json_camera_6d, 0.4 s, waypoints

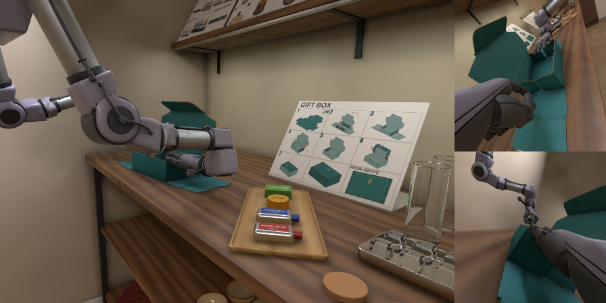R -158 96 946, -46 70 54, -45 -71 55, 29, tips 55 104 74, 30 143 97, 5 153 102, -20 145 97, -44 122 86. L -410 -23 1177, 10 98 17, -97 5 25, 0, tips 33 -78 95, 26 -110 121, 5 -41 64, -11 -38 58, -27 -36 54. Base. Camera 266, 1 -98 -18
{"right": {"position": [-0.158, 0.096, 0.946], "rotation": [-0.765, -0.013, -0.644, -0.446, -0.709, 0.545], "gripper": 0.029, "thumb": [0.055, 0.104, 0.074], "index": [0.030, 0.143, 0.097], "middle": [0.005, 0.153, 0.102], "ring": [-0.020, 0.145, 0.097], "little": [-0.044, 0.122, 0.086]}, "left": {"position": [-0.410, -0.023, 1.177], "rotation": [-0.236, 0.188, -0.953, -0.967, 0.053, 0.250], "gripper": 0.000, "thumb": [0.033, -0.078, 0.095], "index": [0.026, -0.110, 0.121], "middle": [0.005, -0.041, 0.064], "ring": [-0.011, -0.038, 0.058], "little": [-0.027, -0.036, 0.054]}, "base": [0.000, 0.000, 0.000]}

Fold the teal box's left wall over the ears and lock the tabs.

{"right": {"position": [-0.164, 0.117, 0.941], "rotation": [-0.762, -0.077, -0.643, -0.430, -0.682, 0.591], "gripper": 0.030, "thumb": [0.057, 0.103, 0.075], "index": [0.030, 0.143, 0.097], "middle": [0.005, 0.154, 0.101], "ring": [-0.020, 0.145, 0.097], "little": [-0.040, 0.108, 0.099]}, "left": {"position": [-0.472, -0.016, 1.215], "rotation": [0.193, 0.238, -0.952, -0.980, 0.104, -0.172], "gripper": 0.000, "thumb": [0.033, -0.078, 0.095], "index": [0.027, -0.110, 0.121], "middle": [0.005, -0.041, 0.064], "ring": [-0.011, -0.037, 0.058], "little": [-0.027, -0.036, 0.054]}, "base": [0.000, 0.000, 0.001]}
